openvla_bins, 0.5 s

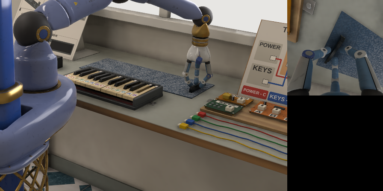R 198 -47 1798, -5 93 36, -81 -25 53, 27, tips 0 -21 147, 18 11 147, -19 11 147. Base. Camera 611, 5 -93 -35

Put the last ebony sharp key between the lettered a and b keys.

128 130 128 128 128 128 29 128 132 128 124 125 128 132 125 128 128 128 128
